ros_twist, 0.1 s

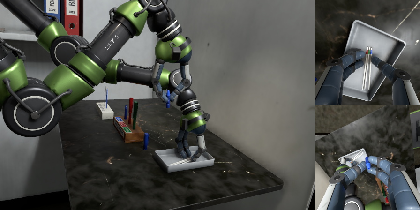R 588 -122 1000, 0 0 -100, -98 21 0, 0, tips 0 -9 145, 12 10 147, -12 6 145. L 714 -50 782, 7 2 -100, 38 -93 0, 14, tips 0 17 145, 12 -14 147, -12 -15 146. Base. Camera 347 -709 1161, 33 90 -29, 95 -31 9

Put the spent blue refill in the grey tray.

right_twist: {linear: {x: 0.000, y: 0.000, z: 0.000}, angular: {x: 0.00, y: 0.00, z: 0.00}}
right_gripper: {position: 0.000}
right_thumb: {thumb_x: 0.000, thumb_y: 0.000, thumb_z: 0.000}
right_index: {index_x: 0.000, index_y: 0.000, index_z: 0.000}
right_middle: {middle_x: 0.000, middle_y: 0.000, middle_z: 0.000}
left_twist: {linear: {x: -0.040, y: 0.052, z: 0.147}, angular: {x: 0.00, y: 0.00, z: 0.00}}
left_gripper: {position: 0.016}
left_thumb: {thumb_x: 0.000, thumb_y: 0.000, thumb_z: 0.000}
left_index: {index_x: 0.000, index_y: 0.000, index_z: 0.000}
left_middle: {middle_x: 0.000, middle_y: 0.000, middle_z: 0.000}
cmd_vel: {linear: {x: 0.000, y: 0.000}, angular: {z: 0.00}}
